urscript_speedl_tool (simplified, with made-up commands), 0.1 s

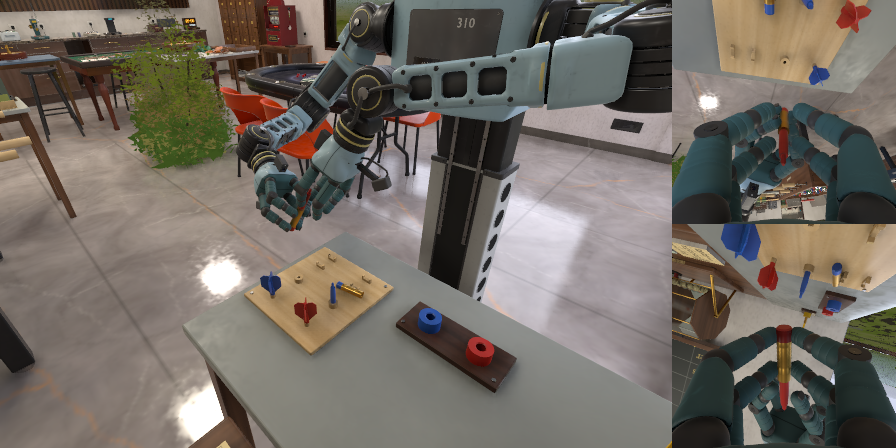R -83 341 570, 45 37 -82, 78 29 56, 8, tips 19 -12 131, 19 12 130, -19 12 130, -19 -12 130. L -42 299 548, -44 88 15, -51 -11 -85, 14, tips 19 15 131, 19 -15 131, -19 -15 131, -19 16 131. Base. Camera 487, -1 53 85, 100 2 0

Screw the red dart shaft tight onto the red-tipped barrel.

right: speedl(in_tool([0.000, 0.000, 0.000, 0.00, 0.00, 0.00]), a=5)
right: rq_move(255)
right: set_thumb([0.000, 0.000, 0.000])
right: set_index([0.000, 0.000, 0.000])
right: set_middle([0.000, 0.000, 0.000])
right: set_ring([0.000, 0.000, 0.000])
left: speedl(in_tool([0.001, -0.039, -0.001, -0.01, 0.00, -2.09]), a=5)
left: rq_move(222)
left: set_thumb([0.000, 0.000, 0.000])
left: set_index([0.000, 0.000, 0.000])
left: set_middle([0.000, 0.000, 0.000])
left: set_ring([0.000, 0.000, 0.000])
set_base([0.000, 0.000, 0.00])
